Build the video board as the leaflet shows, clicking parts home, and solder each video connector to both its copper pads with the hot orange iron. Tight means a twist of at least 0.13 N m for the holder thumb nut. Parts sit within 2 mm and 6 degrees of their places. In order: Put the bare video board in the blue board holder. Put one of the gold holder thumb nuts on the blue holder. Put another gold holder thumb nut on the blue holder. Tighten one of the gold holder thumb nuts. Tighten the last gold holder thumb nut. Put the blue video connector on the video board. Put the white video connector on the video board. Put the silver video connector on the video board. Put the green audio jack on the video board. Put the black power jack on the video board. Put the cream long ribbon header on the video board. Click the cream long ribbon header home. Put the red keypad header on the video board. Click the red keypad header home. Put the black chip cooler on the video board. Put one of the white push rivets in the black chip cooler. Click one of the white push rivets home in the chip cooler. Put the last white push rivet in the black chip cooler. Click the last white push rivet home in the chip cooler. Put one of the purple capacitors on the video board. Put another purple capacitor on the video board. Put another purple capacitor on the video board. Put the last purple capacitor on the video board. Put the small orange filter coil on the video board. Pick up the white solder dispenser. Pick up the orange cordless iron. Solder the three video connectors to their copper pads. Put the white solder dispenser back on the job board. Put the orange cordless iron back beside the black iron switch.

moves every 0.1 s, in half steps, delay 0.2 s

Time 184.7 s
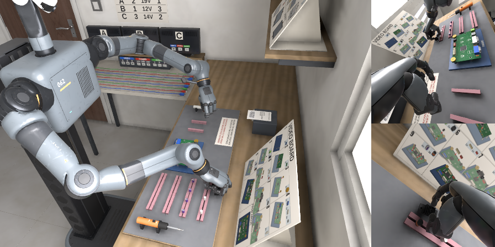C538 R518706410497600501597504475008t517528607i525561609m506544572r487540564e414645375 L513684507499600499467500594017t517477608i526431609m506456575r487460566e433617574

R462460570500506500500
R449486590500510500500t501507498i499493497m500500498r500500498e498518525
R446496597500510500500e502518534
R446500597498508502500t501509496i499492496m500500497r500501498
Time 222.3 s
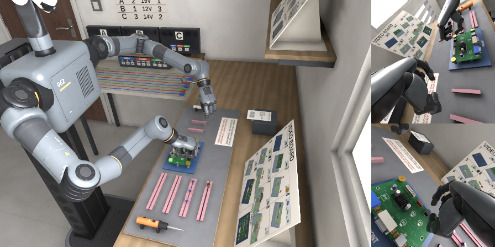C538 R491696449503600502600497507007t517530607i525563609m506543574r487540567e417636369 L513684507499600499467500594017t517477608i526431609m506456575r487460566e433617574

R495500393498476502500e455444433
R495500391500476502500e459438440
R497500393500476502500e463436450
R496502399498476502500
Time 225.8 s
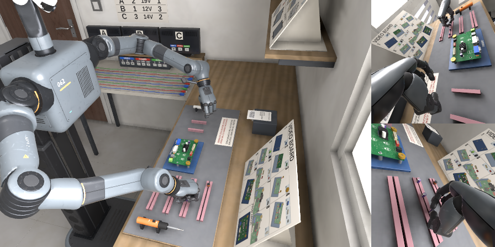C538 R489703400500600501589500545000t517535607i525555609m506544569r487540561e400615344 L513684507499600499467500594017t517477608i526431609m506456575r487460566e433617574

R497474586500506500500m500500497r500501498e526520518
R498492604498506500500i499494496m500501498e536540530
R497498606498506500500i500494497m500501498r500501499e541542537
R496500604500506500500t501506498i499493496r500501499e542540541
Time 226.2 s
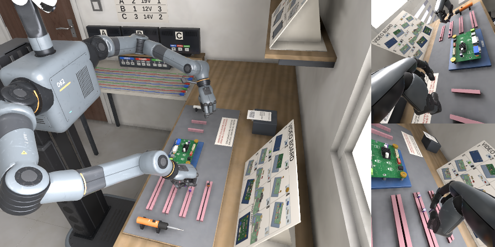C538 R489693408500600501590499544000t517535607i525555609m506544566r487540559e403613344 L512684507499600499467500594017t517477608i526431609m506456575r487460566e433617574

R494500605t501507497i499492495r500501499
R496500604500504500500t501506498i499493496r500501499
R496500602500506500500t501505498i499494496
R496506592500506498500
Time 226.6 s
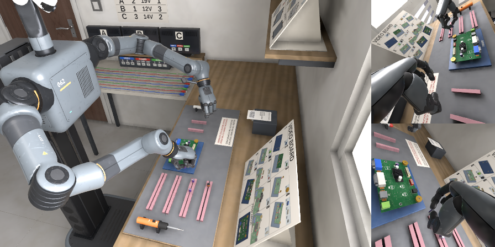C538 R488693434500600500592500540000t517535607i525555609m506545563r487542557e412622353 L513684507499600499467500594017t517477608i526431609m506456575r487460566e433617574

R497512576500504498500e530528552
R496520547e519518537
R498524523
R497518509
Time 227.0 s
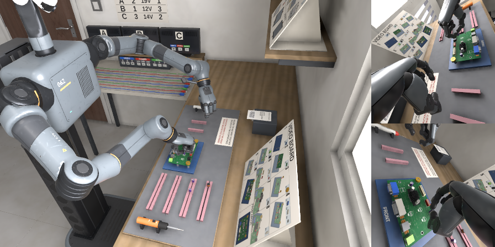C538 R487694453500600500593500536000t517535607i525555609m506545563r486543556e420630366 L513684507499600499467500594017t517477608i526431609m506456575r487460566e433617574

hold
hold
hold
R500502500503502495500
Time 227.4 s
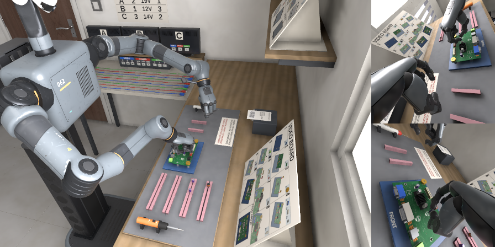C538 R487698457500600500593500536000t517535607i525555609m506545563r486543556e421632369 L513684507499600499467500594017t517477608i526431609m506456575r487460566e433617574

R500506500506504489500
R498506498506504489500
R496506499506502491500
R498506500
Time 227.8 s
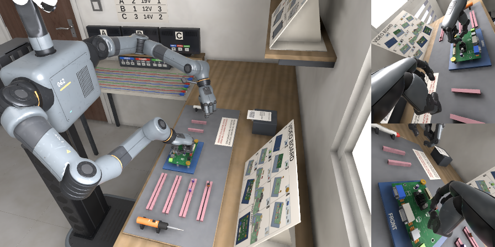C538 R487698457505600503594494534000t517535607i525555609m506545563r486543556e419634368 L513684507499600499467500594017t517477608i526431609m506456575r487460566e433617574

R500508500
R500508502
R500510500
hold
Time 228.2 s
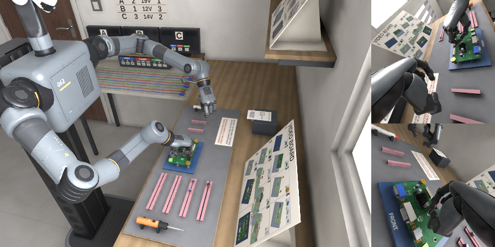C538 R487699457508600505594491533000t517535607i525555609m506545563r486543556e416636368 L513684507499600499467500594017t517477608i526431609m506456575r487460566e433617574

Rt502506498
R500504500t502507498i499493496 L500500502
Rt502508497i499491494 L500500500
Rt503510496i499490493
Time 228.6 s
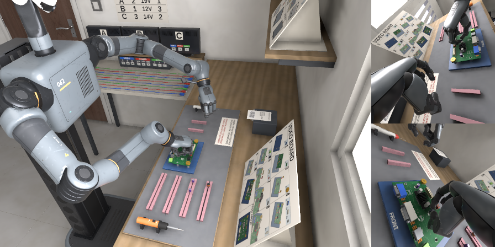C538 R487700457508600505594490533000t517535607i525555609m506545563r486543556e416637368 L512684507499600499467500594017t517477608i526431609m506456575r487460566e433617574

R500508500t503511496i499489493
R500514500t503512495i499488492
R500518500 L500500502
R500522500
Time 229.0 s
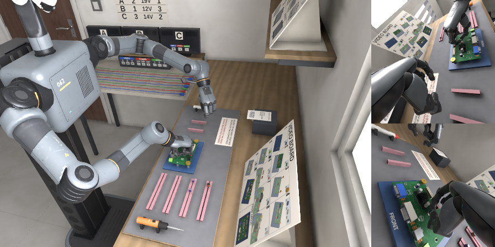C538 R487700457508600505594490533000t517535607i525554609m506545563r486543556e416637368 L512684507499600499467500594017t517477608i526431609m506456575r487460566e433617574

R500524500
R498520500
R498514500
R500504500
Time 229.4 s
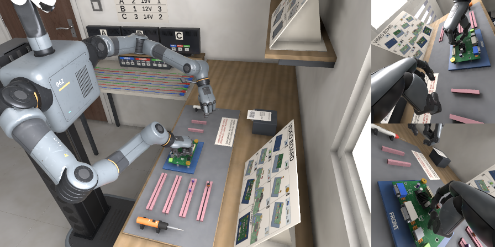C538 R487701457509599505594490533000t516534606i525554608m506545563r486543556e416638369 L512684507499600499467500594017t517477608i526431609m506456575r487460566e433617575

R500498500
R500492500
R500492500
R500492500t502510495i499489493 L500498498
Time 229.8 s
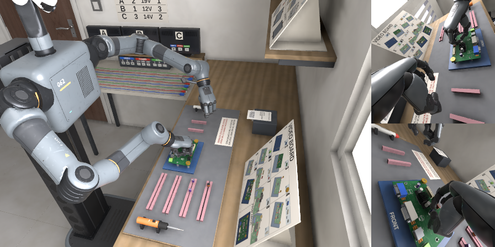C538 R487701457508600505594491533000t516535607i525554609m506545563r486543556e416637368 L512684507499600499467500594017t517477608i526431609m506456575r487460566e433617575

Rt503512494i499489492
hold
Rt502510496i499490494
Rt501503498i500496498
Rt500499500i500501500
Rt500498500i500502500
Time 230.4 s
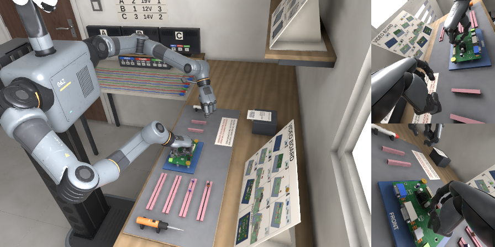C538 R487700457508600505594491533000t516535608i525554610m506545563r486543556e416637368 L513684507499600499467500594017t517477608i526431609m506456575r487460566e433617575

Rt500498500i500503500
Rt500496500i500506500m500500502r500499502
Rt501495500i501508500m500500506r500499505
Rt501497500m500498507r500499505
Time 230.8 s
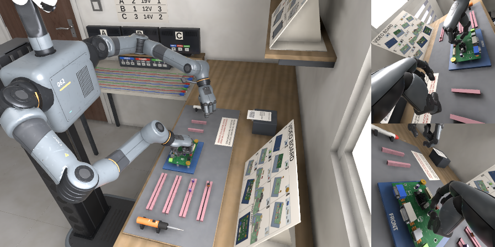C538 R487699457508600505594491533000t516533608i525556610m506545563r486543556e416637368 L512684507499600499467500594017t517477608i526431609m506456575r487460566e433617575

Ri501503499m500499507r500499506
Rm500500505r500499505 L500500500
R500498498m500501504r500499504
R501486494
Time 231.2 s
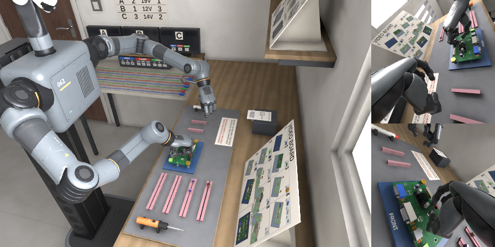C538 R487700457508600505594491533008t517529608i525563610m506543570r487541561e416637368 L513684507499600499467500594017t517477608i526431609m506456575r487460566e433617575

R503476481r500500501e503478481
R505478448498498502500e493464461
R509490413497496505500e480456447
R513496392497496505500e473452442
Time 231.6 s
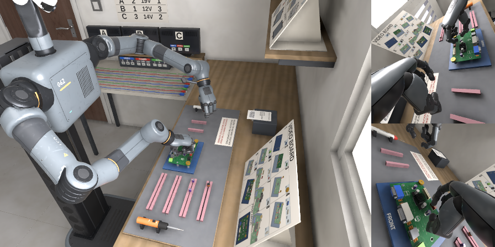C538 R487697455508600505594491533008t517529608i525563609m506544575r487540566e416635366 L513684507499600499467500594017t517477608i526431609m506456575r487460566e433617574

R512500388497496507500
R514500388497496507500
R513500394497496507500
R512510406497496507500
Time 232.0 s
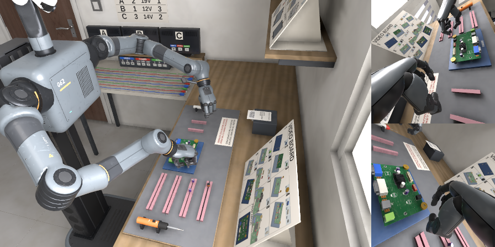C538 R489696437505600503593494536008t517529608i525563609m506544575r487540566e411625354 L513684507499600499467500594017t517477608i526431609m506456575r487460566e433617574

R509520425497498505500
R504530455
R502534479
R501522496
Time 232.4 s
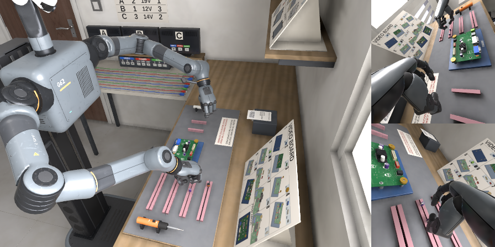C538 R492698414501600501592499539008t517529608i525563609m506544575r487540566e406617348 L513684507499600499467500594017t517477608i526431609m506456575r487460566e433617574

hold
hold
hold
R498506500
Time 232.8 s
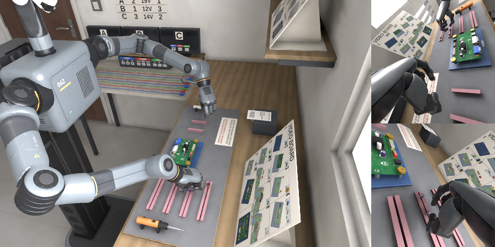C538 R493702411500600500592500539008t517529608i525563609m506544575r487540566e406619348 L513684507499600499467500594017t517477608i526431609m506456575r487460566e433617575

R498512500
R500514500
R500512500
R500508500e502500502
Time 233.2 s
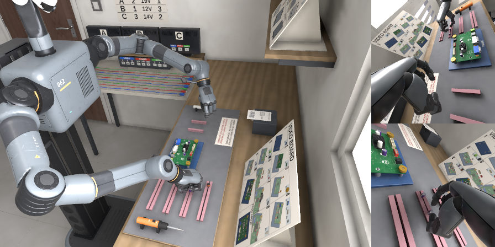C538 R492704411500600500592500539008t517529608i525563609m506544575r487540566e405620348 L513684507499600499467500594017t517477608i526431609m506456575r487460566e433617575

Re504496501
hold
Rt500502500i500498500
Rt500505500i499495500
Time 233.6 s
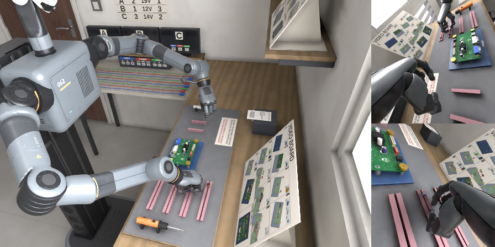C538 R492705411500600500592500539008t517529608i525563609m506544575r487540566e406621349 L513684507499600499467500594017t517477608i526431609m506456575r487460566e433617574

hold
Ri499495500
Rt500502500i499495500
Rt500502500i499495500
Rt500503500i500498500
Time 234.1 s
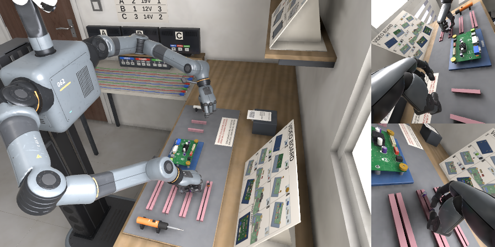C538 R492705411500600500592500539000t517534608i525557609m506544575r487540566e406621349 L513684507499600499467500594017t517477608i526431609m506456575r487460566e433617574

Rt501502498i500497498m500500499
Rt501506496i499494496m500500497r500500497
Rt502510494i499490493
R500498500m500500497r500500497
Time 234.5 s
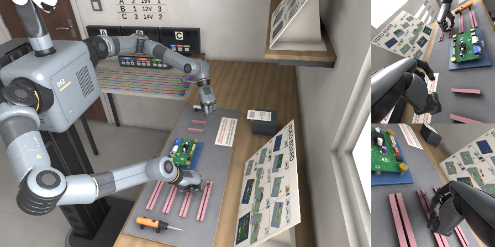C538 R492705411500600500592500539000t517535608i525555609m506544574r487540566e406621349 L513684507499600499467500594017t517477608i526431609m506456575r487460566e433617574

R500486500t502511495i499489493m500500497r500500497
R498470502t501507497i499492496m500500497r500500497
R497446515500502500500t501505498i499494497m500500497r500500497
R494432534m500500497r500500497
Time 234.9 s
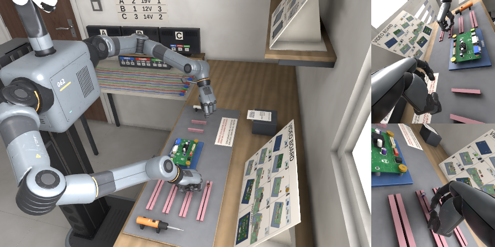C538 R492704411500600500592500539000t517535607i525555609m506544571r487540562e406620349 L513684507499600499467500594017t517477608i526431609m506456575r487460566e433617574

R490450567500504500500m500500497
R482480595500508500500t502507497i499492495m500500497r500501498e532522529
R479496611500508500500t502508497i499491495m500500497
R481498611500508500500t502509496i499490494m500501498r500501499
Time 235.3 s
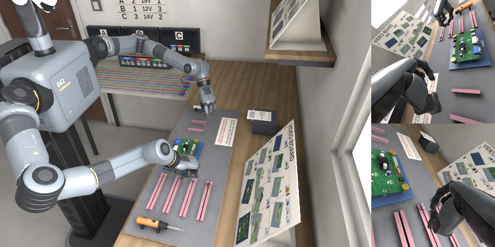C538 R490693421500600501593499536000t517535607i525555609m506544566r487540559e407617348 L512684507499600499467500594017t517477608i526431609m506456575r487460566e433617574

R482504603500508500500t502511495i499489493r500501499
R483510586500506500500t503512494i499488492r500501499
R488520559500504500500r500501499
R495526529t502511495i499489493e510518525
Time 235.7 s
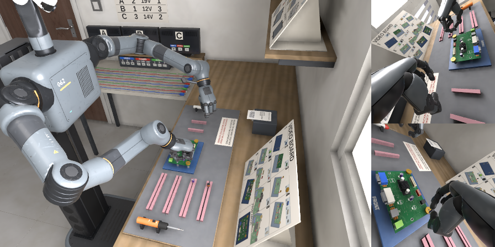C538 R486693444500600500595500530000t516535607i525555609m506545564r487542557e415625358 L513684507499600499467500594017t517477608i526431609m506456575r487460566e433617574

R498520511t502507497i499493495m500500499
Rt502505498i500494496
hold
hold
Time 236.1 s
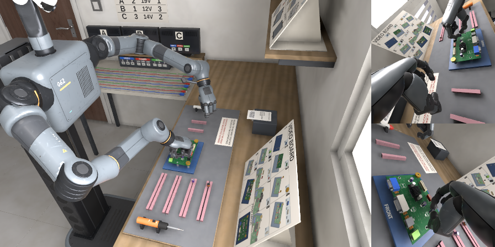C538 R485697450500600500596500529000t517535607i525555609m506545563r486543556e418630365 L513684507499600499467500594017t517477608i526431609m506456575r487460566e433617574

hold
R498502500503496495500
R498506500506492491500
R498508500506492491500
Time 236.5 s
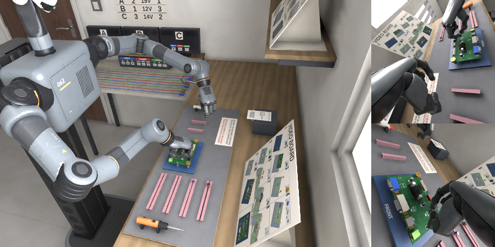C538 R485697450500600500596500529000t517535607i525555609m506545563r486543556e418630364 L513684507499600499467500594017t517477608i526431609m506456575r487460566e433617574

R498508500506494491500
R498508500
R500508500
R500508500
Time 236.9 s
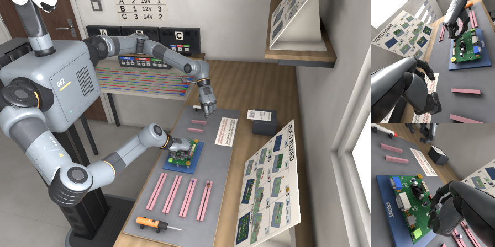C538 R485699451507600505594491534000t517535607i525555609m506545563r486543556e415632363 L513684507499600499467500594017t517477608i526431609m506456575r487460566e433617574

R500510498
R500506500500498500500t501506498i499493495
Rt501507498i499492495
Rt502508497i499491494
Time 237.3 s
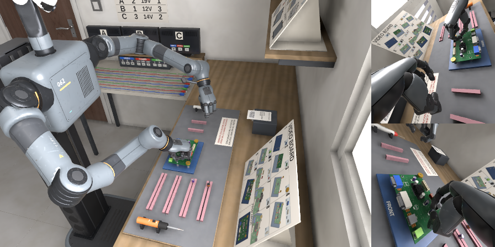C538 R485700451508600506594491534000t517535607i525555609m506545563r486543556e414634363 L513684507499600499467500594017t517477608i526431609m506456575r487460566e433617574

Rt502509496i499490493
R500504498t502511495i499489492
R500508498500502500500t503512495i499488492
R498514498500504500500
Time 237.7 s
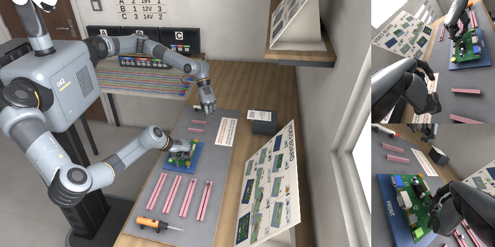C538 R485700451508600506593491535000t517535607i525554609m506545563r486543556e414633363 L513684507499600499467500594017t517477608i526431609m506456575r487460566e433617574

R498518498
R500522498
R500522500
hold
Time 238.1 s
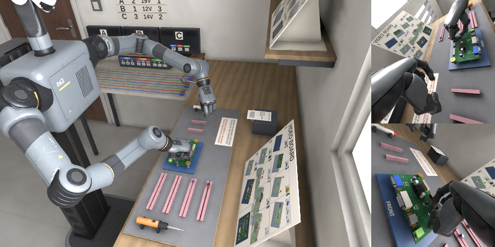C538 R485700451509599506594490533000t517535607i525555609m506545563r486543556e413634363 L512684507499600499467500594017t517477608i526431609m506456575r487460566e433617574

R498512498
R498504498
R498496500
R498490498
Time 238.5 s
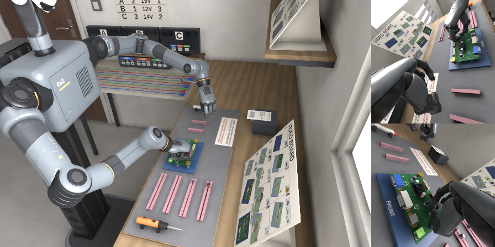C538 R485701451508599506594490533000t516535607i525555609m506545563r486543556e413635363 L512684507499600499467500594017t517477608i526431609m506456575r487460566e433617574

Rt503510496i499489493
R500492500t502507496i499490492
Rt503509496i499488491
R500494500500500500500t503510495i499487490
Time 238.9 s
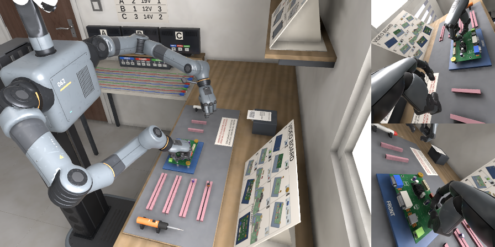C538 R485701451507600505594491533000t517536608i525555610m506545563r486543556e413634363 L513684507499600499467500594017t517477608i526431609m506456575r487460566e433617574

hold
Rt502508496i499490493
Rt501503499i500497498
Rt500499500i500501500
Rt500499500i500502500
Rt500498500i500503500
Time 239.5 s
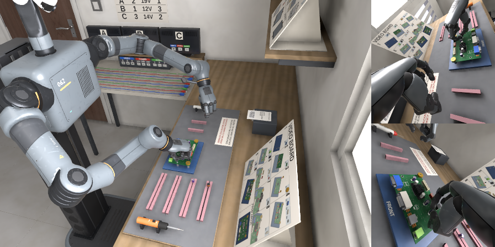C538 R485700451507600505594491533000t517535608i525555610m506545563r486543556e414634363 L513684507499600499467500594017t517477608i526431609m506456575r487460566e433617574

Rt500495500i500506500m500499503r500499503
Rt501495500i501507500m500498507r500499505
Rm500499508r500499505
Rm500500507r500499506
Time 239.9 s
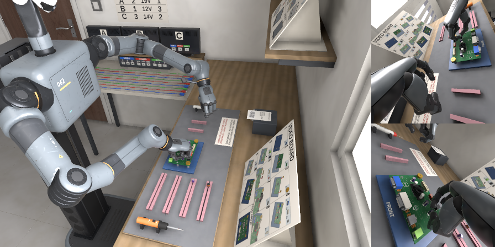C538 R485699451508600505594491533001t517534608i525557610m506545563r486543556e414634363 L513684507499600499467500594017t517477608i526431609m506456575r487460566e433617574

Rm500501505r500499505
R500498500i500500499r500499504
R502488498m500500502
R503478493500498500500e508478488
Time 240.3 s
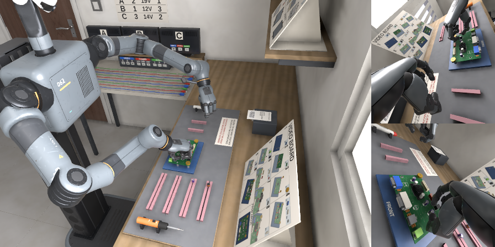C538 R485700451507600505594491533008t517529608i525563610m506544573r487541564e414634363 L513684507499600499467500594017t517477608i526431609m506456575r487460566e433617574

R509480480498482500500
R514488465496466503500
R518496452496452503500
R519498448496446503500
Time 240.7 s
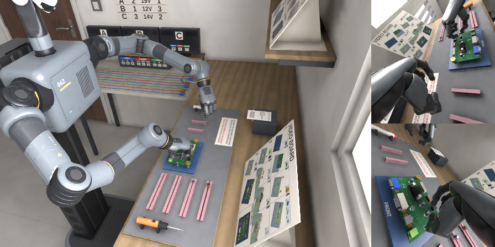C538 R486696449507600505592491538008t517529608i525563609m506544575r487540566e415629360 L513684507499600499467500594017t517477608i526431609m506456575r487460566e433617575

R521498447497446505500
R520498454497450505500e557372522
R516500463496458503500
R512500474498470502500
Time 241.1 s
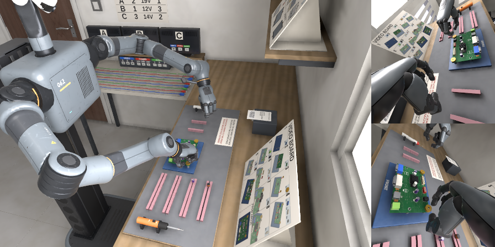C538 R489696438503600504571495570008t517529608i525563609m506544575r487540566e419611356 L513684507499600499467500594017t517477608i526431609m506456575r487460566e433617575

R504504487500478502500e570372618
R513496479498482500500e559392634
R515492473494482499500
R508496476496482501500e513484540
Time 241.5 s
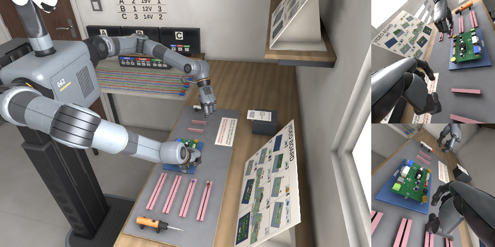C538 R492697433501600504552496586008t517529608i525563609m506544575r487540566e433584372 L513684507499600499467500594017t517477608i526431609m506456575r487460566e433617575

R502508479498480502500e504518499
R507518472498478502500e501538482
R507528470498482502500e500546480
R505530481498490502500e499542482
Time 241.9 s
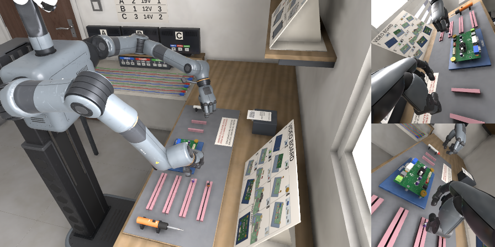C538 R494696428502600501539498592008t517529608i525563609m506544575r487540566e437578383 L513684507499600499467500594017t517477608i526431609m506456575r487460566e433617574

R503526493e497534484
R500514500 L498500502
hold
hold
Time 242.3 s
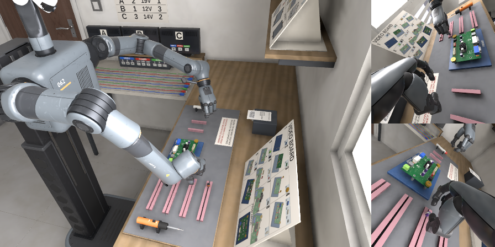C538 R496702424500600500531500595008t517529608i525563609m506544575r487540566e437587380 L513684507499600499467500594017t517477608i526431609m506456575r487460566e433617574

hold
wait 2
R500500498
R499500496 L500498498
hold
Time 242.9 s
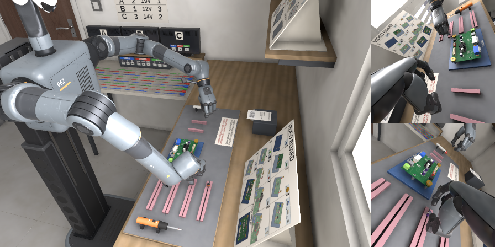C538 R496702424500600500531500595008t517529608i525563609m506544575r487540566e437587379 L513684507499600499467500594017t517477608i526431609m506456575r487460566e433617575

hold
hold
R500504500500494500500
R500508500500488500500 L500500500
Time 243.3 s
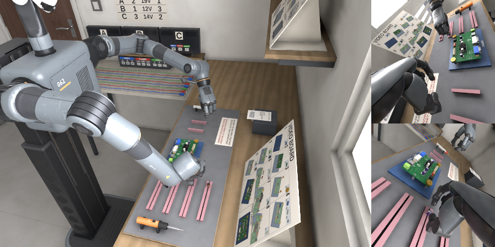C538 R496702423500600500531500595008t517529608i525563609m506544575r487540566e437587379 L513684507499600499467500594017t517477608i526431609m506456575r487460566e433617575

R500514500e502522500
R500516500e499524492
hold
hold
